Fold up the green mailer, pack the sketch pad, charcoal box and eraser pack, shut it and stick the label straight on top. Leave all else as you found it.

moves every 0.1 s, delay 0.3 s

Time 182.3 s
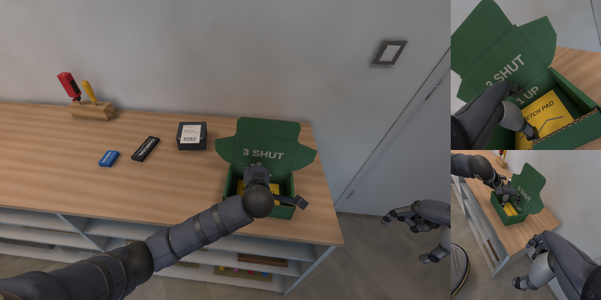C545 R601610294484598493458500591048t515504624i515589626m506544574r490540566l478539560e637534205 L531634347505595531484531406096t516517619i521396625m504391624r488391621l472394601e451623286

L464481485495506501500t500498502
L452490488493509501500
L445494491493511500500
L444494492493511500500e438490493
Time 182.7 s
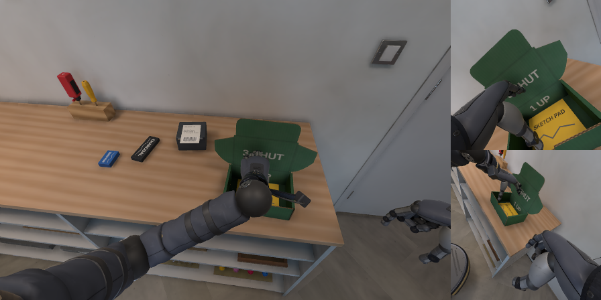C545 R600610294484598492458500591048t515504624i515589626m506544574r490540566l478539560e637534205 L525620343507594533482534408096t515515621i521396625m504390624r488391621l472394601e445622288

L445494491493510500500e437484491
L446494491493510500500
L446494491493510500500
L445494491493511501500
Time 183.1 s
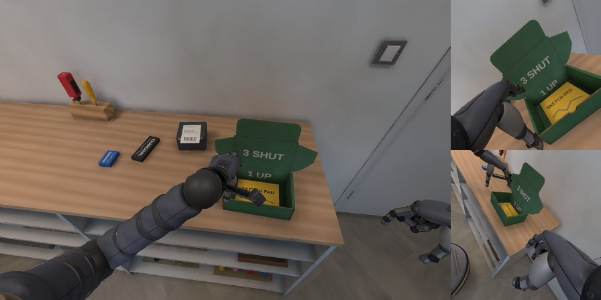C545 R601610294484598493458500591048t515504624i515589626m506544574r490540566l478539560e637534205 L502618339511597522467525409096t515515622i521396625m504391624r488391621l472394601e420618284

L445494490493511501500
L445494490493510500500
L446495490493510500500
L446495491493510500500e453440464
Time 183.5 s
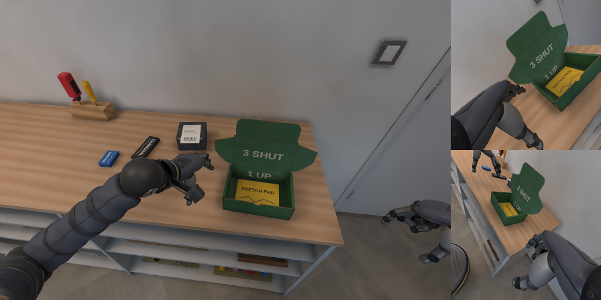C545 R601610294484598493458500591048t515504624i515589626m506544574r490540566l478539560e637535205 L479615334513599511453515413096t515515622i521396625m504391624r488391621l472394601e392604275

L449494492494510500500e467449466
L453493493494510500500e486483468
L452494492494510500500e499509470
L448495491493509500500e503514475
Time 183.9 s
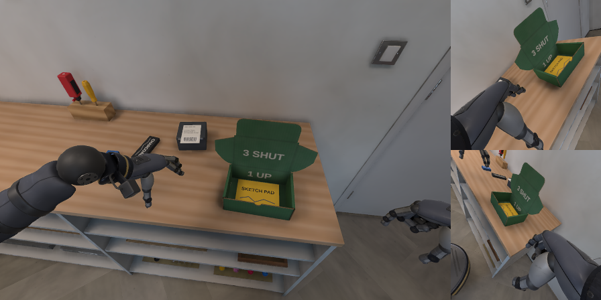C545 R601610294484598493458500591048t515504624i515589626m506544574r490540566l478539560e637535205 L456613330513599499440508420096t515515622i521396625m504391624r488391621l472394601e373581260

L461496492494507500500
L483498496
L497500499499501501500
hold
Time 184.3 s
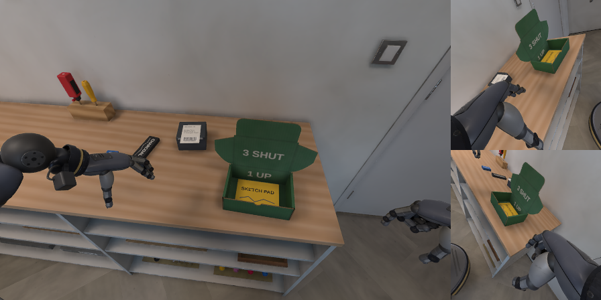C545 R601610294484598493458500591048t515504624i515589626m506544574r490540566l478539560e637534205 L435610326513599489430502429096t515515622i521396625m504391624r488391621l472394601e373585249

hold
hold
L499501500
hold
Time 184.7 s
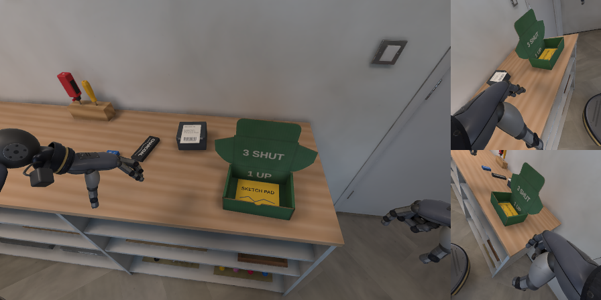C545 R601610294484598493458500591048t515504624i515589626m506544574r490540566l478539560e637534205 L433610326513598488429500430096t515515622i521396625m504391624r488391621l472394601e372585249

L500501500
hold
hold
hold
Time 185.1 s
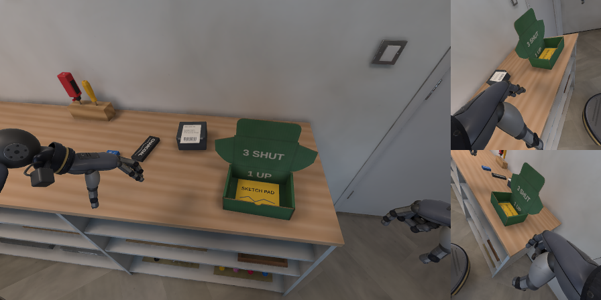C545 R601610294484598493458500591048t515504624i515589626m506544574r490540566l478539560e637534205 L433610326513598488429500430096t515515622i521396625m504391624r488391621l472394601e373585249

B506500495
B520500485
B536499473
L502502506 B546498464
R503503506 L503502507 B549498462
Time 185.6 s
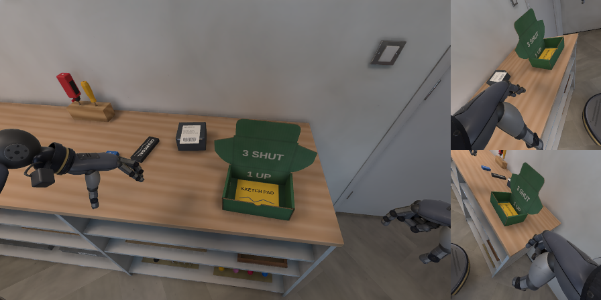C545 R601609295484599493458500591048t515504624i515589626m506544574r490540566l478539560e638535207 L433610326513598488429501430096t515515622i521396625m504391624r488391621l472394601e373585251

B543499468
B529499479
B512500492
R497497494 L497498493 B501500509
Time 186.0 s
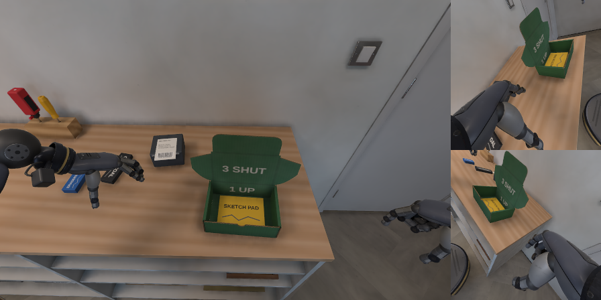C545 R601610293484598492458501591048t515504624i515589626m506544574r490540566l478539560e637534203 L433610325512598487429500430096t515515622i521396625m504391624r488391621l472394601e372584248

B498500528
R498499500 B499500545
L499501502 B500500557
R500501504 B500500565
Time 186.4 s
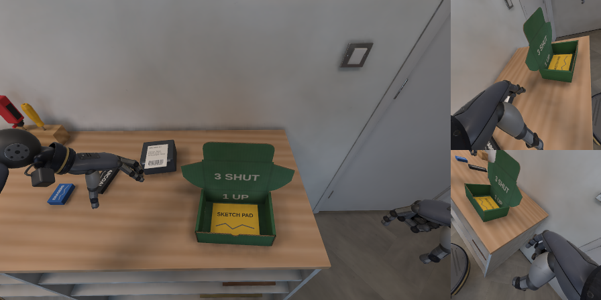C545 R601610294484598493458500591048t515504624i515589626m506544574r490540566l479539560e637534206 L433610326512598488429500430096t515515622i521396625m504391624r488391621l472394601e373585250

B500500569
B500500567
B500500560
B500500548
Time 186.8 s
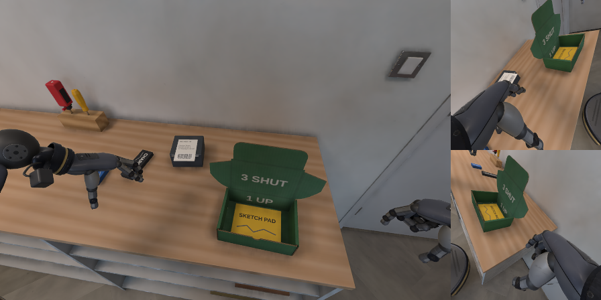C545 R600610294484598492458500591048t515504624i515589626m506544574r490540566l479539560e637535204 L433610325512598487429500430096t515515622i521396625m504391624r488391621l472394601e372585248

B500500534
B500500517
R501500498 L501500500
hold
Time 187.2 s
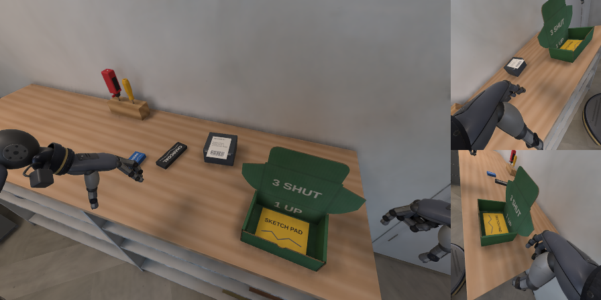C545 R601610294484598492458500591048t515504624i515589626m506544574r490540566l479539560e638535205 L433610325513598488429500430096t515515622i521396625m504391624r488391621l472394601e373585249

L501499500
hold
hold
hold
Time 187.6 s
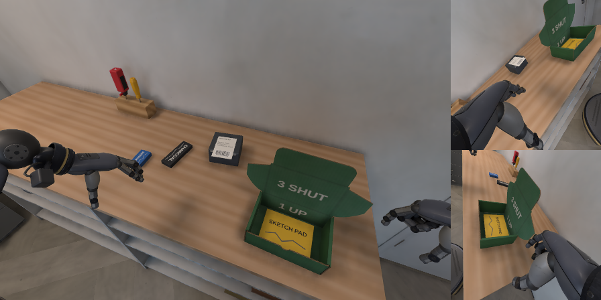C545 R601610294484598493458500591048t515504624i515589626m506544574r490540566l478539560e637534205 L433610326513598488429500430096t515515622i521396625m504391624r488391621l472394601e373585249

L506506521500486502500t500498501i501500500m500502501r500503501l500502501
L513512541500473503500t500489503i500505501m500510502r500511501l501509505
L514513545500471503500t500488502m500512501r500512501e495471537
L511512540500473503500t500492502i500502500m500506501r500505500l500506503e505495534
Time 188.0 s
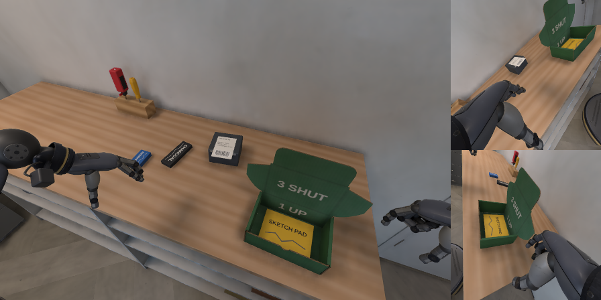C545 R601610294484598493458500591048t515504624i515589626m506544574r490540566l479539560e637534205 L434611329512599488434499425096t515515622i521396625m504391624r488392621l472394601e372583252

L510511538501474503500t501496501i500498499m500504500r500503500e519529533
L512512542501471503500r500501500e534549539
L515514548501467504500i501491498
L517514552501466504500t500500499
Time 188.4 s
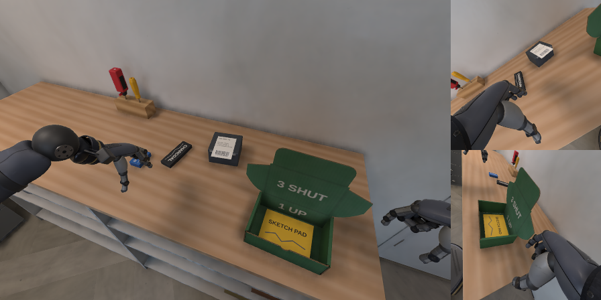C545 R601610294484598493458500591048t515504624i515589626m506544574r490540566l478539560e637534204 L439616346511599492469496405086t515504625i520405627m504401626r488402622l472403606e374581266

L518515553501465504500t500499500i500495499m500501500
L518515552500465504500t499499499i500500499
L517514551500465505500i500502500
L517514551500466505500i500503500
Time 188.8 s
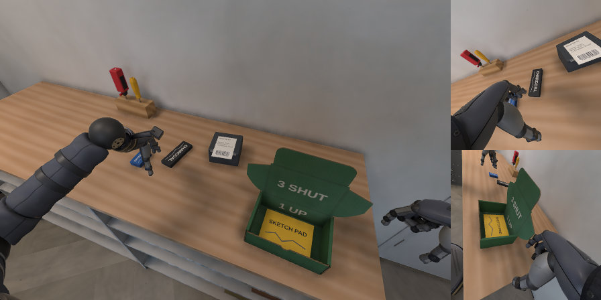C545 R601610294484598493458500591048t515504624i515589626m506544574r490540566l479539560e637534204 L445623367509600497517496402087t516503625i521399626m504403625r488403622l472403606e395599286

L517515551501467505500t500497501i500501500m500501500
L515514545501470504500t500501500i500503500m500499500
L513511540501473504500t500501500
L510508531500478503500m500499500
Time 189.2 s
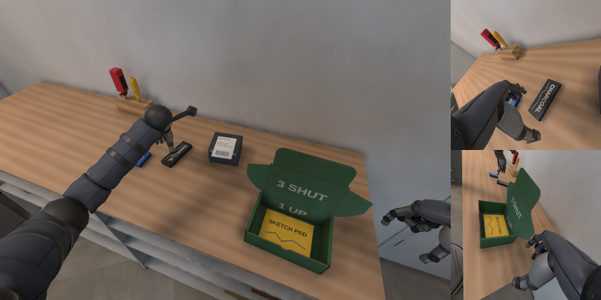C545 R601610294484598493458500591048t515504624i515589626m506544574r490540566l479539560e637534205 L452629389503600500562498422084t515502624i521402626m504404625r488403622l472403606e422601305

L506504516500488502500
hold
hold
hold
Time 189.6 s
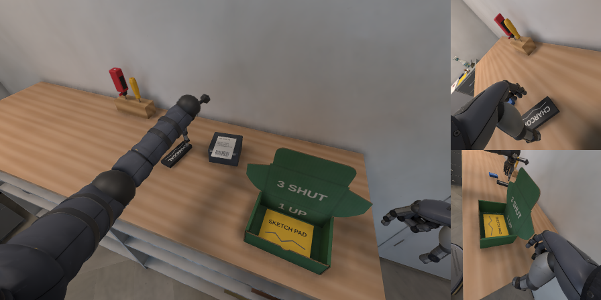C545 R600610294484598492458500591048t515504624i515589626m506544574r490540566l479539560e637534204 L456633402499600500583500444084t515503624i521404626m504403625r488403622l472403606e441593315

hold
L493503492500498500500
L487505485500496500500
L489504488
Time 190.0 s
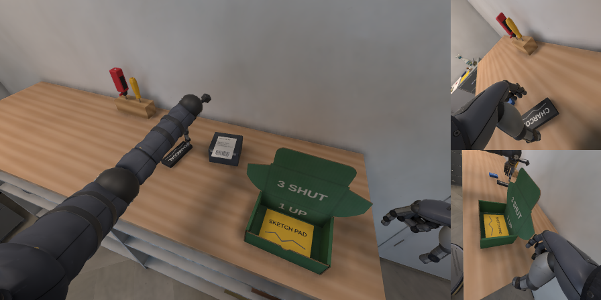C545 R601610294484598493458500591048t515504624i515589626m506544574r490540566l479539560e637534205 L456633402499600500583501444084t515503624i521404626m504403625r488403622l472403606e441594315

L495500496
L500500499500500500500
L501500500
L501502500t500496500i500503500m500504500r500504500l501513503
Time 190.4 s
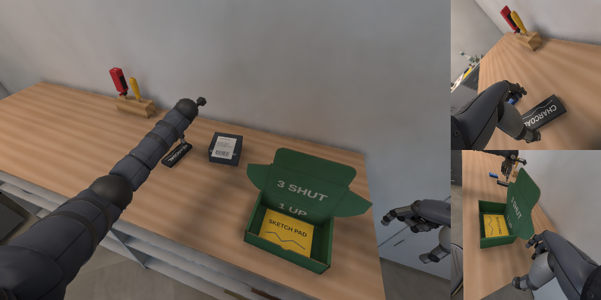C545 R601610294484598493458500591048t515504624i515589626m506544574r490540566l479539560e638534205 L452634398499600500585501447084t515503624i521404626m504403625r488403622l472403606e437597313

L501513501t500495500i500504500m500505500l501514503
L502526502t500495500m500505500r500504500l500512502
L503529502t500495500i500503500m500505500r500504500l500507501e506503499
L502524502t500495500i500504500m500505500r500504500l500506500
